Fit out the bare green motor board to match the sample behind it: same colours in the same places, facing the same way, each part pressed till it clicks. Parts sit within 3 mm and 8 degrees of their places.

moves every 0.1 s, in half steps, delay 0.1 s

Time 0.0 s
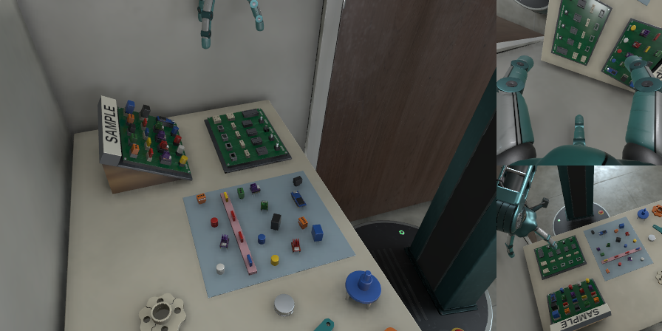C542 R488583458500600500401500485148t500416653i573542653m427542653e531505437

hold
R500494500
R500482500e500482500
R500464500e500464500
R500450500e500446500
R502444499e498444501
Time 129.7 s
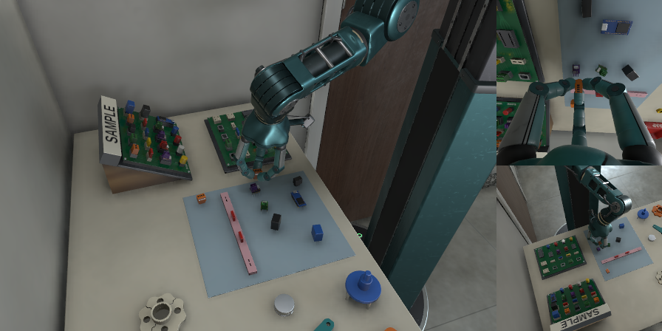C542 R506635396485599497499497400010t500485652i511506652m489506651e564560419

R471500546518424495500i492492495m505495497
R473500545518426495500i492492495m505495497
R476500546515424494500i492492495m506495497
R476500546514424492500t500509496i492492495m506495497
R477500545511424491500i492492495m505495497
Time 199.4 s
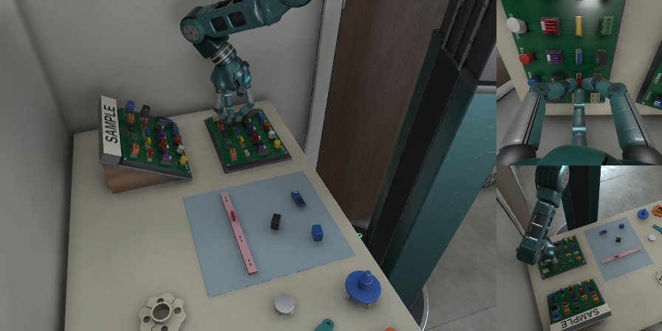C542 R492639453500600496402501521007t500488652i511506652m491505652e528551434

R502498499503462501500t500504500i496498500m504498500
R504500495504452502500t500504500i496498500m504498500
R504500495505450501500t500505500i495497500m503498500
R504500495505452501500t500503498i495497497m505497497
R504502495505454501500t500504498i494497497m506496497
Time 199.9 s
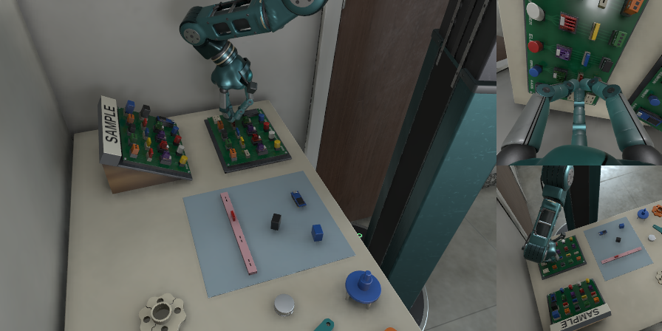C542 R493639452501600499401500486000t500492653i508504654m493504654e532554428

R505506497503470501500m507496496
R502510499t500505498
R500516500
R502518499
R502520499
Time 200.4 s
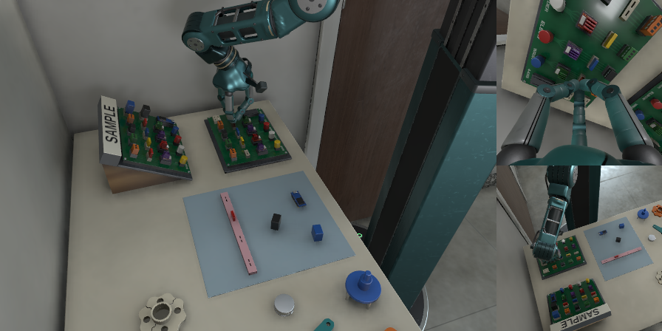C542 R493639452500600500405500469000t500492653i507504652m494503652e533554427

R502522499t500504498
hold
Rm505497498
Ri496498498
hold
R502516496t500503498i497498498m504498498
R502490492498500501500t500499499i501500500m499500500
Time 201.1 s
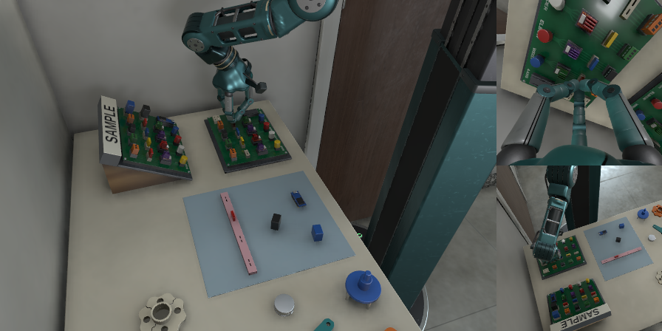C542 R493640452500600501405500469000t500492653i507504651m494503652e533554427

R503464480498496504500t500491500i508505501m491505501
R498458448499484505500t500486500i513507500m487508500
R497470414497472506500
R501486393497466506500
R502496391496464509500
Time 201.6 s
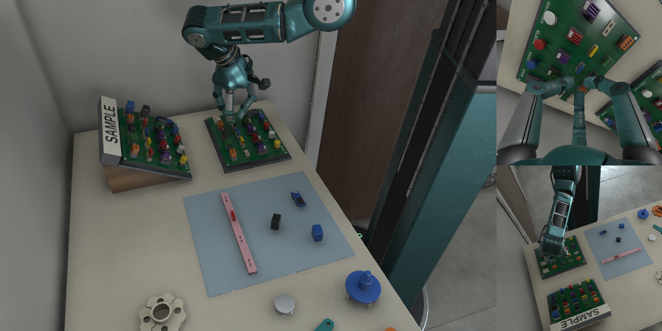C542 R493633439496600499410496456025t500479652i518511652m482510652e543558420

R508500392495462507500
R513502394493460508500
R521500396493460508500i499500500
R528500396493458508500m501500500
R537500399492456509500
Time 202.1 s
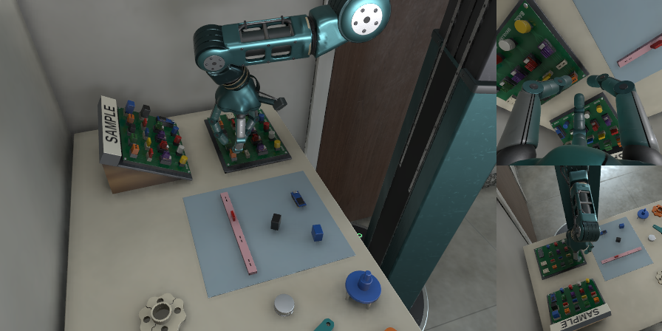C542 R496633412490599493431488429029t500477652i520512652m480511652e554560415

R543502402491456508500
R550502405490456506500
R553500408490454506500
R561500413491452505500
R567500416493452504500
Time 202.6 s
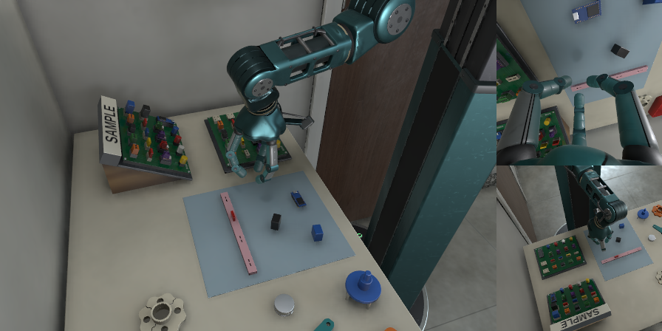C542 R508633387489598482465479409028t500477652i519511652m481511652e563560418

R572500420496452500500
R577500424501454497500
R576502431509454495500
R574504440515458494500
R557510454519468494500
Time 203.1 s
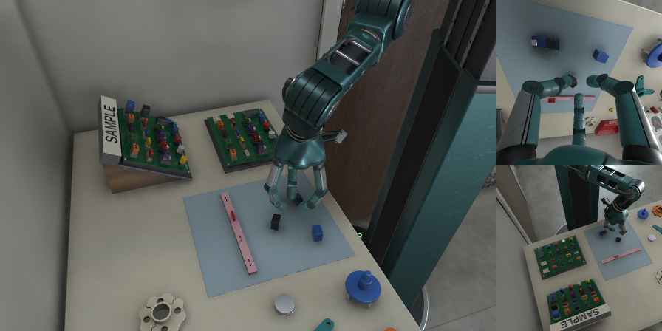C542 R530633367498599484508484402028t500477652i519511652m481511652e562560416

R540514468522478494500
R521514484517488497500
R506510494
hold
hold
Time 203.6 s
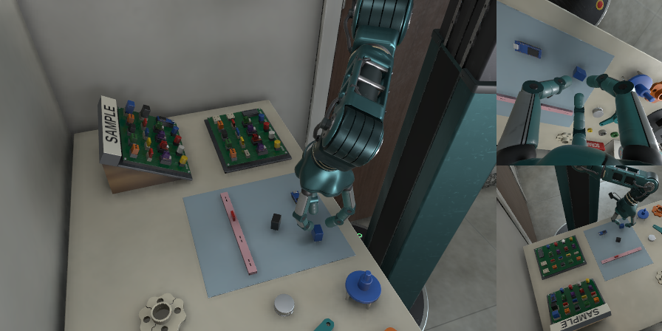C542 R535636363501600495518495402028t500477652i519511652m481511652e559560408

hold
hold
hold
R506516503505506501500
R510530506511510503500
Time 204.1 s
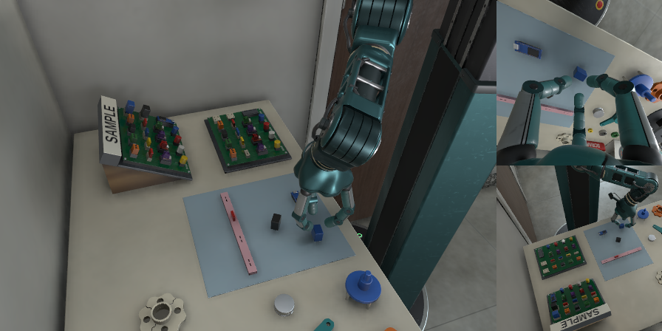C542 R535636363502600495518495402028t500477652i519511652m481511652e559560408

R507534505
R503530501
R500526500502500499500
R500520500
R500512500
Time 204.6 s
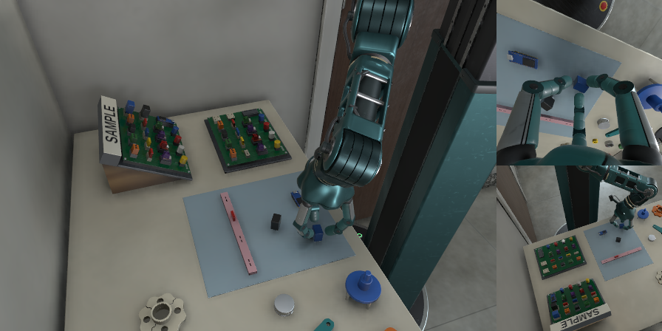C542 R536644364500600500514500401028t500477652i519511652m481511652e557559403

hold
hold
Rt500502500i499499500m502499500
Rt500504500i497498500m504498500
Rt500504500
Rt500504500i497498500m504498500
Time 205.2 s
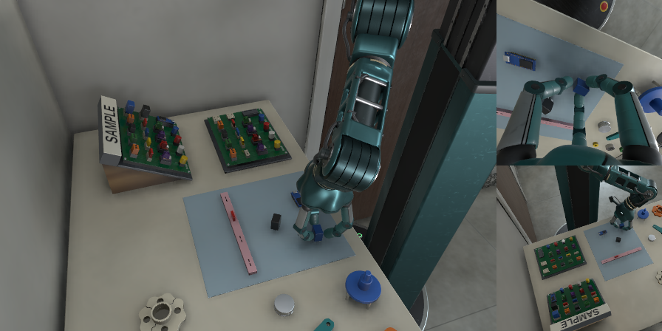C542 R536645364500600500514500401022t500481652i517510652m484509652e557559403

Rt500504500i497498500m504498500
Rt500504500i497498500m504498500
Rt500504500i501500500m499500500
Rt500501500i499500500m501499499
Rt500504498i493496497m508495496
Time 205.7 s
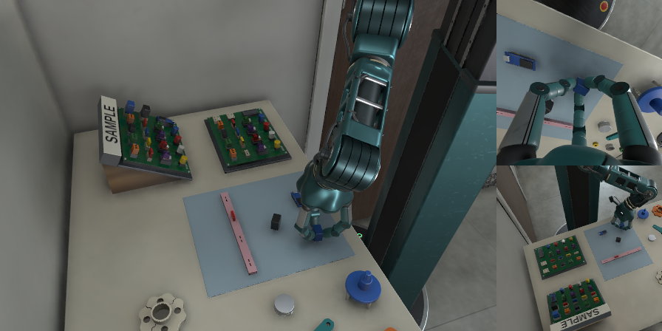C542 R536645364500600500514500401017t500485653i516509652m485509653e557559403

Rt500509495i486492493m516491492
Rt500513493i482490490m519489489
hold
Rt500511494i483490490
hold
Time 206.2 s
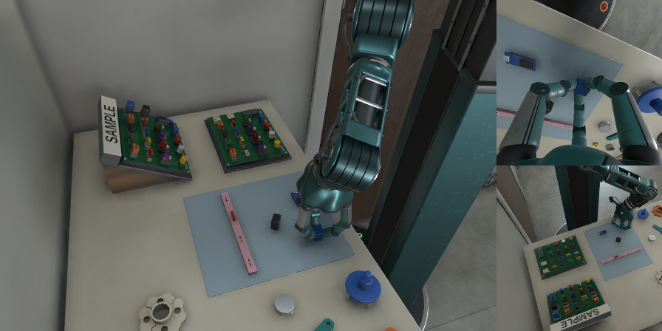C542 R536645364500600500514500401013t500487651i514508652m487507652e557559403

hold
R494468506489500501500t500512494i481489488m519489488
R485440513480500502500i480489488m520489488
R461434533480500505500i480489488
R438450549483500507500i480489488
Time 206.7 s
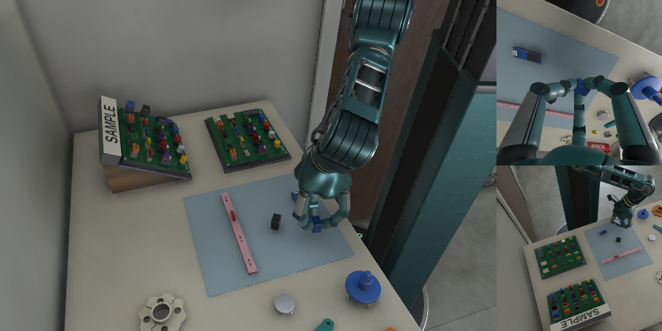C542 R533636366499600490514490401012t500487651i514508652m487507652e561560413

R420472562489504509500
R414490567495506507500
R415500574499508507500
R420500578504510507500
R426500584507512505500
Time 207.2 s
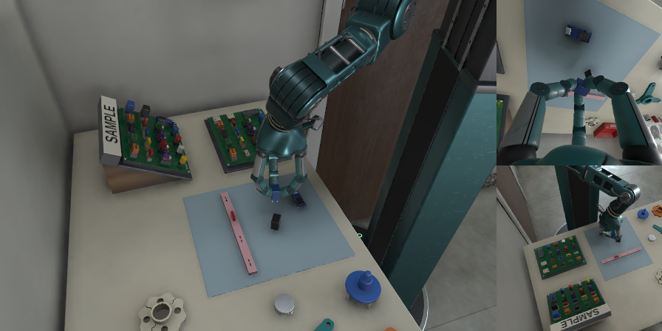C542 R512632383493599485509486401012t500487651i514508652m487507652e564560419

R429500586508512502500
R434500590509510500500i480490488m520490488
R438500593509510500500i480490488m520490488
R444500596509506500500i480490488m520490488
R451500599508504498500i480490488m520490488
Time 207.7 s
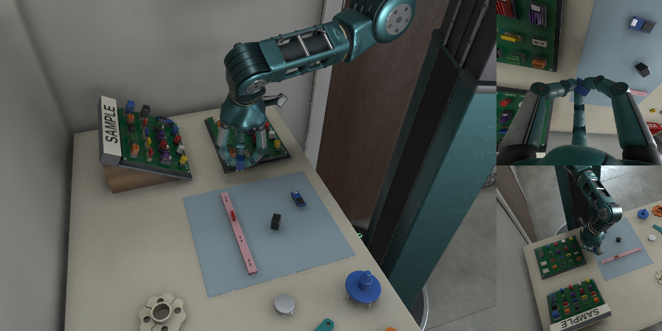C542 R496632406493599492501492400012t500487651i514508652m487507652e560560416

R455500604507502496500i480490488m520490488
R459500606507498496500i480490488m520490488
R466500607506492494500i480490488m520490488
R469500607506488494500i480490488m520490488
R474500607504484495500i480490488m521490488
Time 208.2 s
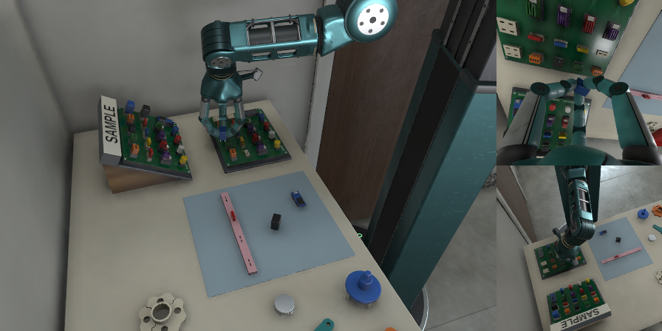C542 R486632433498600495505496400012t500487651i514508652m487507652e552560417

R479500609502478496500i480490488m521490488
R482502607502472496500i480490488m521490488
R484504597502470499500i480490488m521491488
R489514573502476499500i479490488m521491488
R493522548500482500500i479490488m521491488
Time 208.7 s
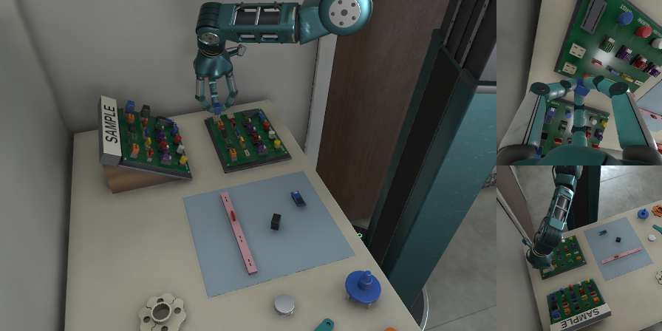C542 R482633458502600496526496404012t500487651i514508652m487507652e546558423

R496520521i479490488m521491488
R497510506i479490488m521491488
R500504500i479490488m521491488
Ri479490487m521491487
Ri479490487m521491487
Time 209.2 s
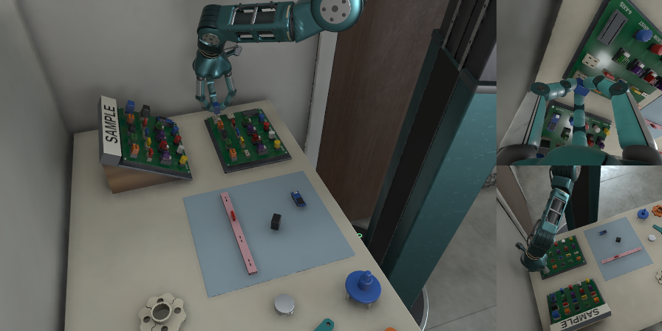C542 R481636460502600496530495405012t500487651i514508652m487507652e544558424

Ri479490487m521491487
Ri479490487m521491487
R498506501i479490487m521491487
R497512499i479490487m521491487
R497514499500498500500i479490487m521491487
R498512501i479491487m521491487
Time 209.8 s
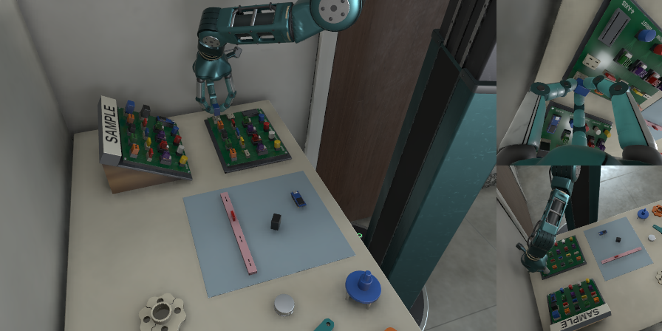C542 R481638460502600496530495405012t500487651i514508652m487507652e543558424

R498510501i479491487m521491487
R500510500i479491487m521491487
R502510499i479491488m521491487
R502512499i479491488m521492487
R502512499i479491488m521492488
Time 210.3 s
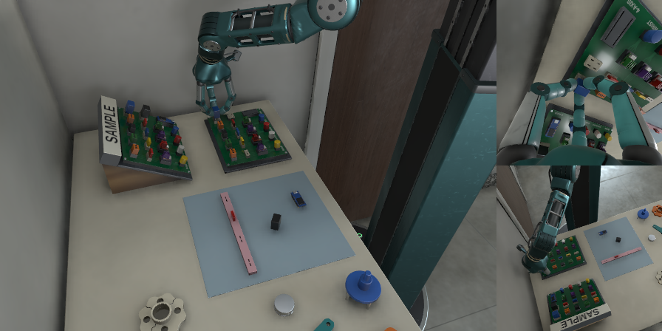C542 R480640461502600496531496405012t500487651i514508651m488507652e542557425

Ri480491488m521492488
Ri480491488m521492488
Ri480491488m521492488
Ri480491488m521492488
R502510499i480491488m521492488
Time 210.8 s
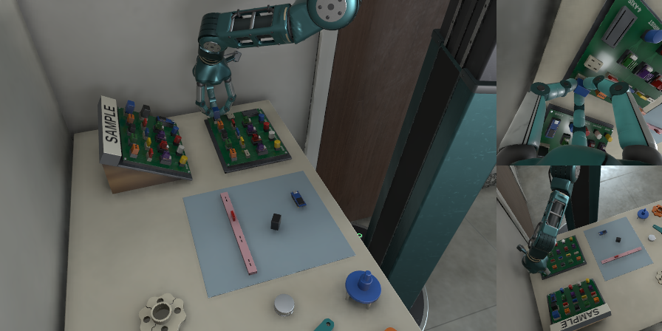C542 R480640461502600496531496405012t500487651i514508651m488507652e542557425

R502514499i479491489m521492488
R502516499i480491489m521492488
R502516499i480492489m521492488
Ri480492489m521492488
Ri480492489m521492488
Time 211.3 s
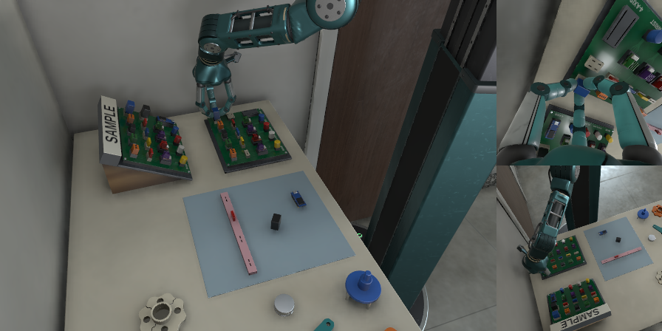C542 R480641461502600496531496405012t500488651i514508651m488507652e541557425

Ri479492489m521492488
R502510499i479492489m522492488
Ri479492489m522492488
R502504499i479492489m522493488
R502496499i479492489m522493488
R502496499i479492488m522493487
R502496499i479492488m522493487
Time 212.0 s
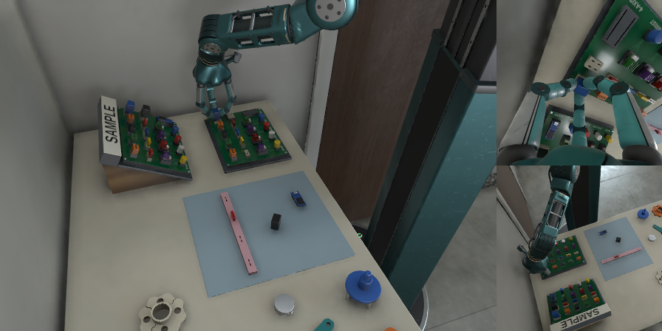C542 R480641461502600496531495405012t500487651i514508651m487507652e542558425

R502494499i479492488m522493487
Ri479492488m522493487
Ri479492488m522493487
R500496500i479492488m522493487
Rt500509496i483494492m517494491
Rt500503499i494498498m506498498
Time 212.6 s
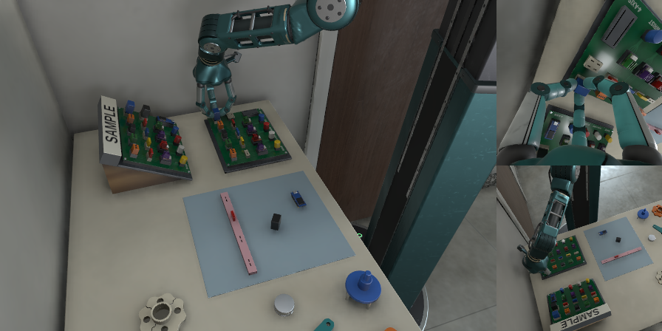C542 R481641460502600496531496405013t500487651i514508651m487507652e542558425

Rt500499500i501500500m499500500
Rt500499500
Rt500498499i501501499m499501499
Rt500498499i501501499m499501499
Rt500497499i502501499m498501499
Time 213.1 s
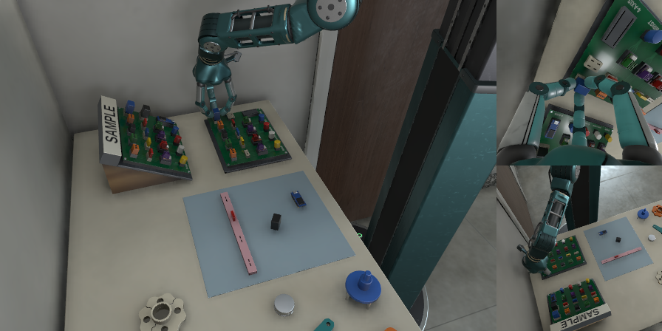C542 R481640461502600496531496405018t500485651i517510652m485509652e542557425

Rt500498500m498501500
Rt500498500i501501500m498501500
R502490499t500497501i500500501
R502480499t500499502m501499501
R502476499t500502501i498499501m503498500
R502480499i497498501
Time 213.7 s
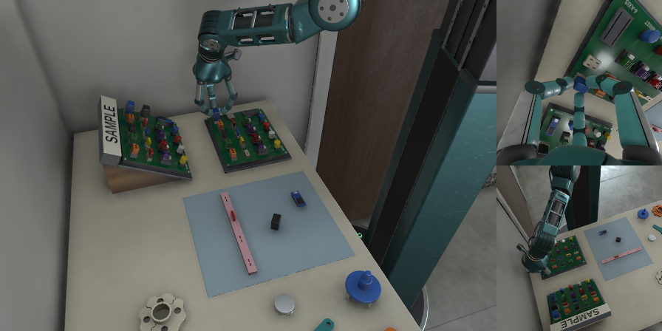C542 R481637460502600496531496405022t500482652i518510652m484509652e544558424

R501488497t500505500i496498500m504497500
R501496497502500499500t500504500i496497500m504498500
R501500497503500501500t500504500i495497500m504498500
R501500497504500502500t500505500m504498500
R501500497504500502500i495497500m504498500
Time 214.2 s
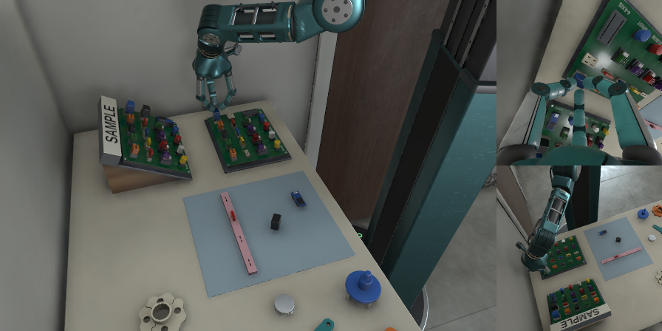C542 R481636460502600497531497405010t500487652i512507653m489506652e545558423

R501500497t500504500i495497500m504498500
R501500497503500501500t500505500i495497500m504497500
R501500497503500501500i495497500m504497500
R502506499t500503498i495497497m505497497
R500512500t500505497i493496496m506496496
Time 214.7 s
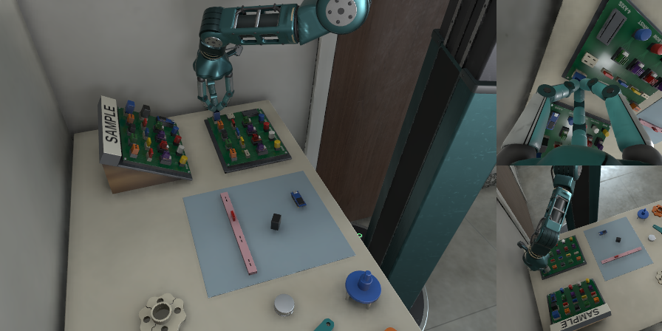C542 R481636459500600500531500405000t500492653i508504654m493504654e546558423

R500514500
R500516500t500505498
R500518500t500509496i488493494m511493494
R500520500t500519489i476486483m524486483
Rt500528481i466480470m534481470
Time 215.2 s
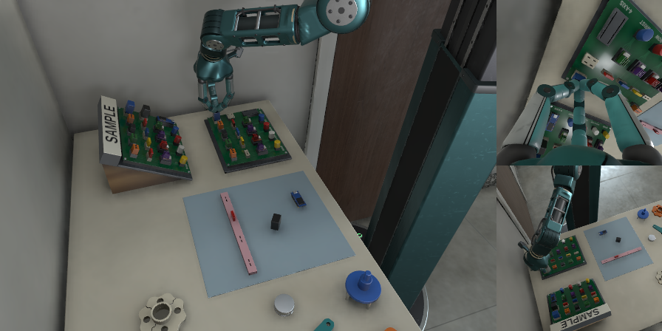C542 R481637459500600500531500405000t500493652i506504652m494504652e545558423

Rt500528480i466480469m534481469
hold
Rt500527481
R500516496500500500500i467481470m532481470
R504498482500496500500t500519488i475486480m524486480
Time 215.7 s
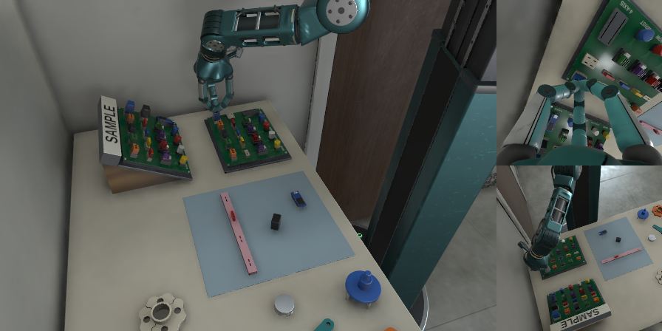C542 R481637459500600501531501405000t500494652i505503652m495503652e546558423

R508480461499490498500t500503496i493496494m507496494
R512476431500482500500t500492500i507504500m493504500
R516482403500474500500t500491501i508505501m492505501
R524494388500468500500i507504501
R522498389498464501500
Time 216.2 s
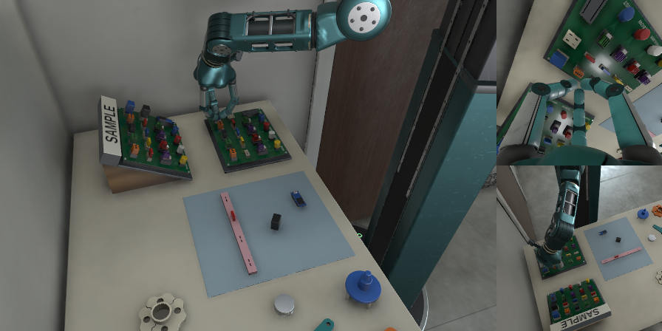C542 R485633441500600501547501412012t500485652i512507652m488507652e557560418

R521502391497462499500
R518502391497460499500
R518502391497460499500
R520500390497458499500
R519500388497456499500
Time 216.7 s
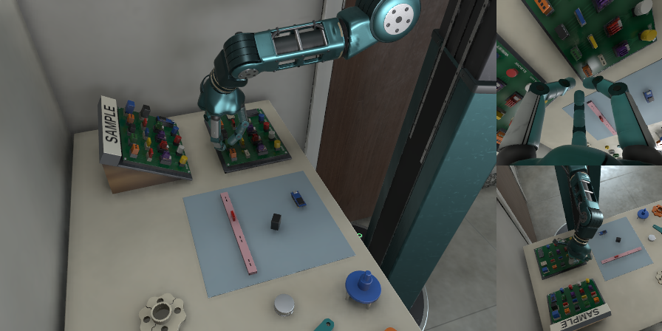C542 R490633413500600501574500433015t500484653i514508652m486508653e565560418

R521500387498456501500
R519500388498456501500
R518502391497456499500
R517502392497458499500
R517506401497464499500
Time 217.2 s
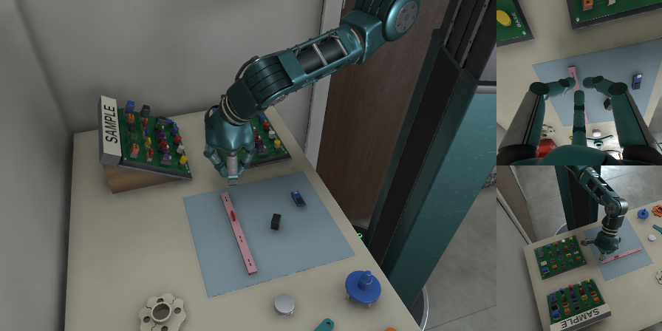C542 R496634383499600501595501469015t500484653i514508652m486508653e563560418

R514512423497474499500
R510520448499482498500
R504518475
R500512491
R500506500497500499500
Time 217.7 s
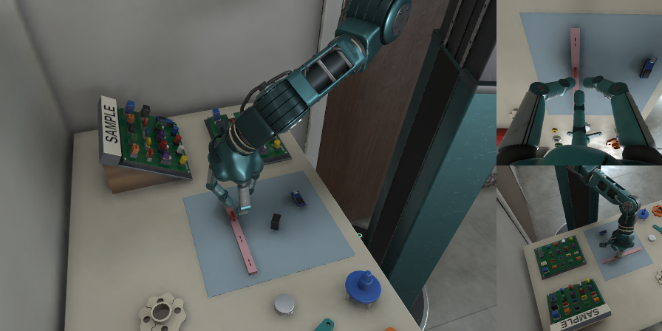C542 R497637373500600501598500480015t500484653i514508652m486508653e559560414

hold
R500500500
hold
hold
R497514502500506500500
R495528503500512500500
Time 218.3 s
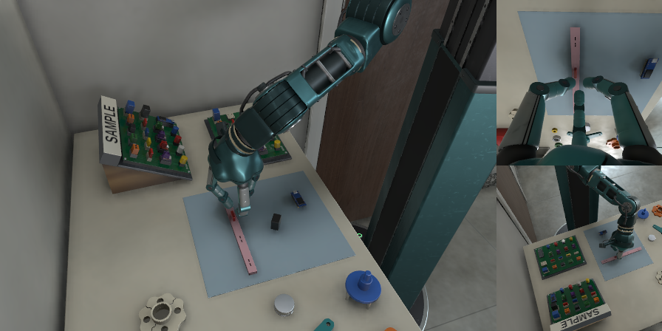C542 R497638373500600500598500478015t500484653i514508652m486508653e559560414

R495534503500510500500
R498530501
R500526500
R500520500
R500512500
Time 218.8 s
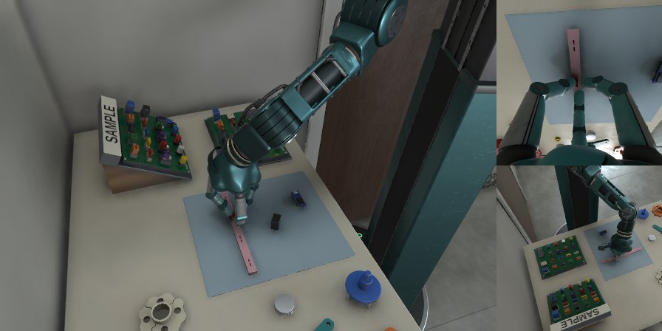C542 R496646374500600500597500474015t500484653i514508652m486508653e556560411

hold
hold
Rt500503500i498499500m503498500
Rt500506500i496498500m505497500
hold
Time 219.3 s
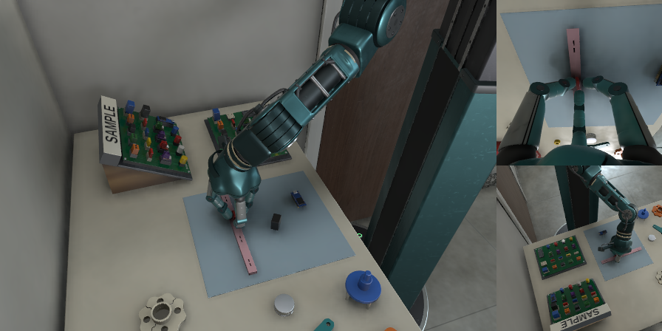C542 R496646374500600500597500474013t500486653i513508652m487507653e556560411

Rt500500499i496498500m505497499
Ri496497500m505497500
Ri496497500m501500499
Ri495497500
Rt500503499i497498498m505497497
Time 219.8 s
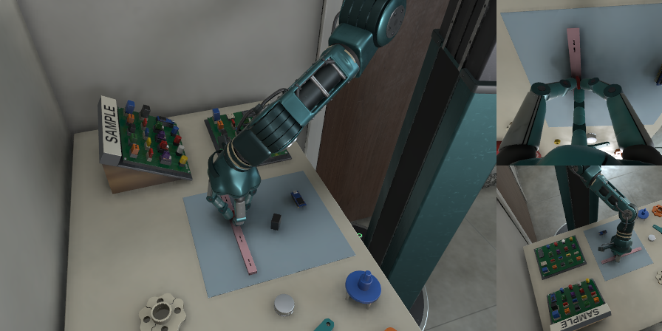C542 R496646374500600500597500474006t500486652i508505653m491505653e556560411

Rt500507497i494496495m510494495
Ri494496495
Rm508495496
hold
hold
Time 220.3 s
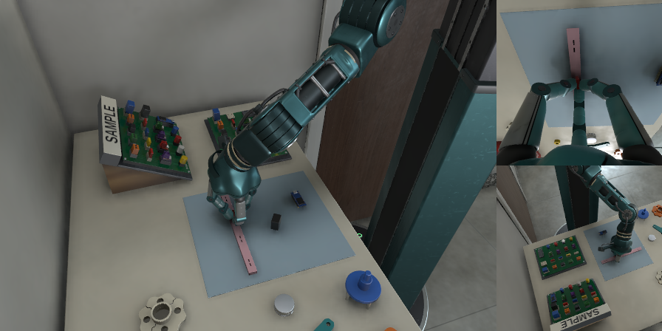C542 R496646374500600500597500474003t500487652i507504652m493504652e556560411

R501468506t500511495i488493492m513492492
R501438518501498497500t500516491i481489486m520488486
R504434548504494491500t500518490i479488484m520488485
R509450580505492485500t500519489i477486482m517490487
R511472600508490482500t500521487i475485479m519489484
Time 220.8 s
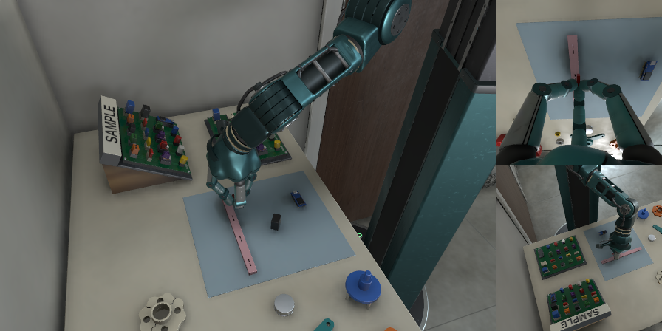C542 R497636380504600502597496476000t500489651i506504651m498501650e562560417

R512488606508492482500i474484478m519488484
R511498609510496481500i475484479
R513502608510498481500t500521487i475484479m519489485
R511504604510500481500i475484479
R510506595509502483500i475484478
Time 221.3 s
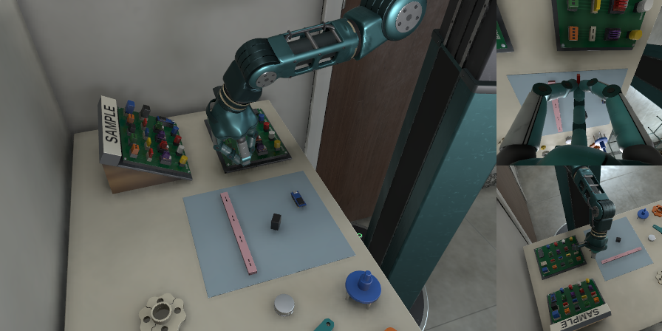C542 R501633407521597508596481480000t500489651i506504651m498501650e567560419

R508514571507502489500t500521486i475484478m518489485
R505524545505502493500i475483478
R503520521i475483479m518489486
R499510507t501516491i481486485m512493492
R500504500503500501500t501515491i483487486m510494493
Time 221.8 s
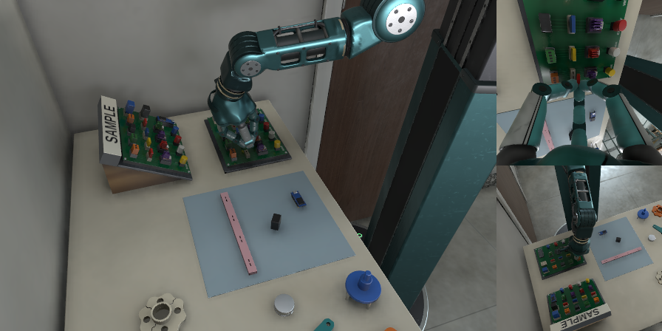C542 R503637421529595512594474477000t500489651i506504651m498501650e566560418

Rt501515491i483486486
Rt501516491i483486486
Rt501516491i483486486m510494493
R500500500499498503500t501516491i483486486
R502506496495498519500t501516491i483486486
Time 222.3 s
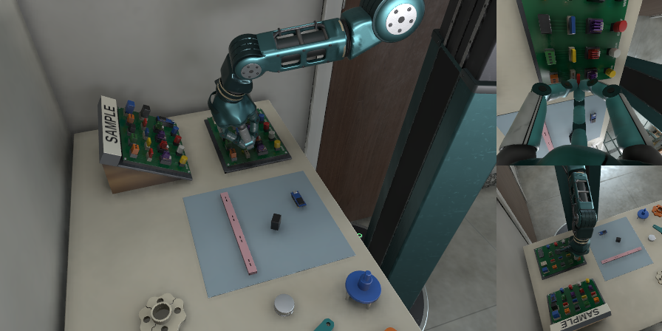C542 R502638421527596512595476478000t500489651i506504651m498501650e566560418

R507512492489500534500t501516490i483485486
R508514493491500528500t501517490i482485485m511493493
R503510498496500514500t501517490i482484485
R500510500t501516491i483485486m509494494
R500512500t501517491i483485486
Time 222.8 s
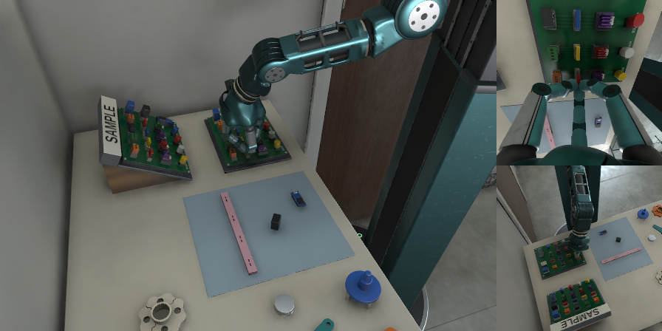C542 R503641420511599508597491479000t500489651i506504651m498501650e575559419

R497514499t501517490i483485486
R500512500t501517490i483484486
R503510501t501519488i481483483m512493492
Rt501521486i478482480m514491489
Rt501523485i476480477m517490487
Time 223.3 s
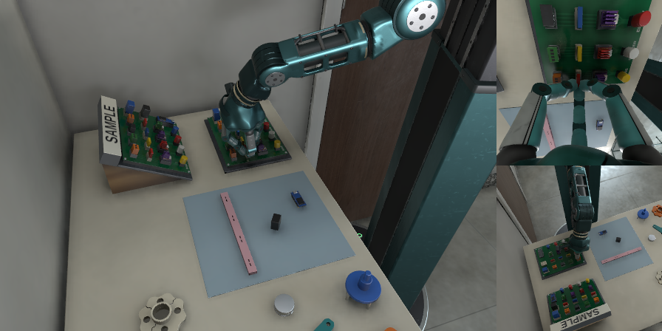C542 R503642420511599508597491479000t500489651i506504651m498501650e574559419

Rt501523485i476480478m516490488
Rt501522486i477481479
R503510501t501522486i477481479
R503512501t501522486i477481479m515491489
R502514503t501522485i477481478
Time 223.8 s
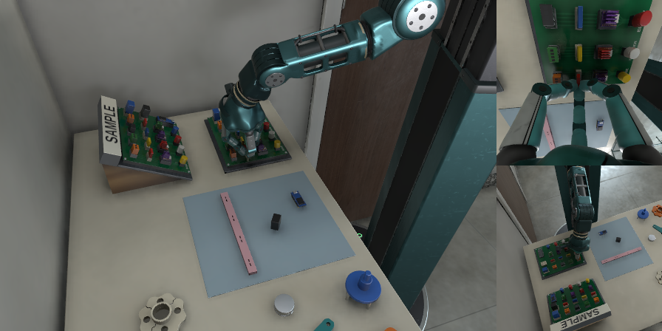C542 R503643420511599508597491479000t500490651i506503651m498501650e574559419

R502514503t501522485i477480478
Rt501522486i477480479
Rt501522486i477480479
R501512502t502522486i477480479m515492490
Rt502522486i477480479
